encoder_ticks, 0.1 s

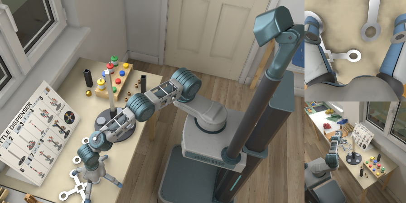R joints 19 -75 77 40 0 63 -125, 517 390 2, 0 1 -100, -100 -2 0, 160, tips 0 -116 143, 121 0 139, 0 120 140, -114 0 146. Torso joints 585. Base. Camera 136 819 1281, 16 -60 -78, -96 -29 2
2264,1198,2923,2503,2043,2762,623,160,0,-116,143,121,0,139,0,120,140,-114,0,146,585,0,0,2048

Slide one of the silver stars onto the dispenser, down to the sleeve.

2256,1203,2924,2502,2052,2768,616,160,0,-133,127,122,0,139,0,122,139,-137,0,122,585,0,0,2048
